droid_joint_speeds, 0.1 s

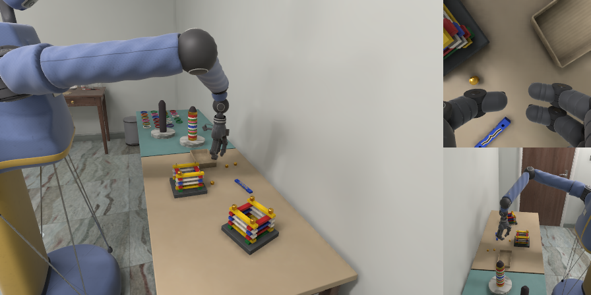R joints 103 27 -117 95 -69 10 109, 806 -136 107, -2 0 -100, 67 74 -1, 23, tips 0 -23 159, 15 23 161, -15 22 160. Torso joints 674. Base. Camera 355 -1170 644, 38 84 -40, 92 -39 5

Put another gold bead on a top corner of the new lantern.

[-0.13, -0.45, -0.11, -0.82, 0.08, 0.25, -0.50, 0.84, 0.000, 0.000, 0.000, 0.000, 0.000, 0.000, 0.000, 0.000, 0.000, -0.011, 0.000, 0.000, 0.00]
